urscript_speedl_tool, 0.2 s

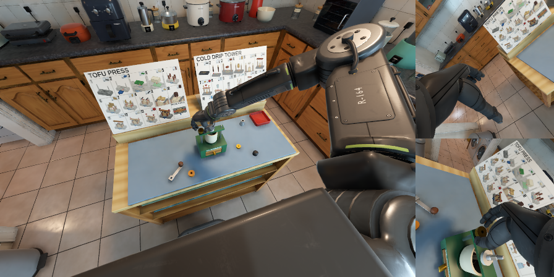R -32 490 399, 1 100 -1, -85 2 52, 29, tips 13 18 104, 20 60 106, 6 60 105, -8 34 55, -18 33 50. L -546 278 45, 0 100 0, 29 0 -96, 81, tips 13 10 103, 18 -89 104, 3 -89 105, -11 -90 102, -24 -88 86. Base. Head -17 54. Camera 1464, 0 81 58, 100 0 0

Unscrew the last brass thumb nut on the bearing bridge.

speedl(in_tool([-0.007, -0.002, -0.002, -0.01, 0.00, 1.97]), a=5) # right
rq_move(163) # right
set_thumb([0.000, 0.000, 0.000]) # right
set_index([0.000, 0.000, 0.000]) # right
set_middle([0.000, 0.000, 0.000]) # right
set_ring([0.000, 0.000, 0.000]) # right
set_little([0.000, 0.000, 0.000]) # right
speedl(in_tool([0.002, 0.000, 0.000, 0.00, 0.00, 0.00]), a=5) # left
rq_move(0) # left
set_thumb([0.000, 0.000, 0.000]) # left
set_index([0.000, 0.000, 0.000]) # left
set_middle([0.000, 0.000, 0.000]) # left
set_ring([0.000, 0.000, 0.000]) # left
set_little([0.000, 0.000, 0.000]) # left
set_base([0.000, 0.000, 0.00])
set_head([0.00, 0.00])
